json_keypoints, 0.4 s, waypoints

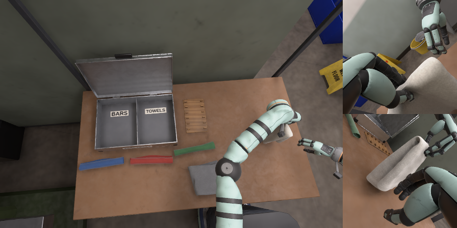R 456 -241 962, 24 24 -94, 67 66 34, 28, tips 13 19 104, 18 60 105, 3 59 105. L 559 -140 1052, 2 -12 -99, -9 99 -12, 3, tips 13 -25 105, 19 -42 105, 3 -41 106. Base. Camera 339 402 1891, 34 -4 -94, -9 -100 0
{"right": {"points": [426.4, -269.7, 1074.6, 439.3, -256.8, 953.6, 471.7, -224.9, 970.1], "thumb": [12.6, 18.7, 104.4], "index": [17.8, 60.2, 104.9], "middle": [3.3, 59.3, 105.3]}, "left": {"points": [556.7, -125.6, 1170.8, 558.4, -128.3, 1050.3, 560.4, -151.4, 1053.1], "thumb": [13.0, -25.3, 104.8], "index": [18.5, -41.5, 105.4], "middle": [3.3, -41.1, 106.1]}, "base": [0.0, 0.0, 0.000]}

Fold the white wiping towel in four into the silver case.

{"right": {"points": [426.4, -269.4, 1074.7, 439.2, -256.7, 953.5, 471.9, -224.5, 970.2], "thumb": [12.3, 18.1, 104.2], "index": [17.9, 60.5, 105.0], "middle": [3.3, 59.2, 105.3]}, "left": {"points": [554.2, -96.9, 1149.0, 555.7, -97.9, 1028.6, 557.5, -117.8, 1030.4], "thumb": [16.8, -61.1, 87.6], "index": [13.8, -17.4, 91.3], "middle": [4.8, -28.7, 98.9]}, "base": [0.8, 0.5, 0.000]}
